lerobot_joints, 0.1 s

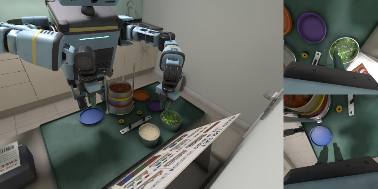R joints 136 36 -115 110 -74 75 -24, 455 -164 150, -1 0 -100, 100 2 -1, 18. L joints 113 22 -101 68 95 -81 -34, 606 157 79, 0 1 -100, 98 19 1, 18. Torso joints 450. Base. Camera 953 -312 572, -60 53 -59, 61 79 9
{"right_j1.pos": 136.0, "right_j2.pos": 36.2, "right_j3.pos": -115.3, "right_j4.pos": 109.8, "right_j5.pos": -74.1, "right_j6.pos": 74.5, "right_j7.pos": -24.3, "right_grip.pos": 17, "left_j1.pos": 113.4, "left_j2.pos": 22.1, "left_j3.pos": -101.0, "left_j4.pos": 67.7, "left_j5.pos": 95.2, "left_j6.pos": -81.2, "left_j7.pos": -34.0, "left_grip.pos": 16, "t1.pos": 449.7, "forward.pos": 0.0, "left.pos": 0.0, "turn_left.pos": 0.0}

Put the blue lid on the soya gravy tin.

{"right_j1.pos": 130.9, "right_j2.pos": 35.4, "right_j3.pos": -118.3, "right_j4.pos": 110.3, "right_j5.pos": -80.1, "right_j6.pos": 69.2, "right_j7.pos": -22.3, "right_grip.pos": 17, "left_j1.pos": 113.6, "left_j2.pos": 22.1, "left_j3.pos": -100.9, "left_j4.pos": 67.8, "left_j5.pos": 95.2, "left_j6.pos": -81.3, "left_j7.pos": -34.0, "left_grip.pos": 16, "t1.pos": 448.8, "forward.pos": -0.1, "left.pos": 0.1, "turn_left.pos": 0.0}
